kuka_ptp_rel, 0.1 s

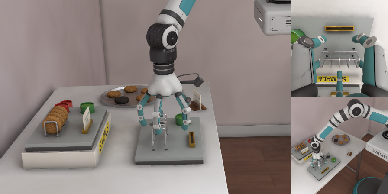R joints -49 60 76 0 44 11, 475 483 91, 0 0 -100, 79 62 0, 115, tips 0 -66 147, 62 -20 147, 39 53 147, -38 53 147, -63 -20 147. Torso joints 856. Base. Camera 363 1808 617, 12 -94 -32, -99 -11 -6

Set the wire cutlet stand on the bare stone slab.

PTP_REL {A1 0.00, A2 0.23, A3 -0.10, A4 0.00, A5 -0.13, A6 0.00}
GRIP(112.2)
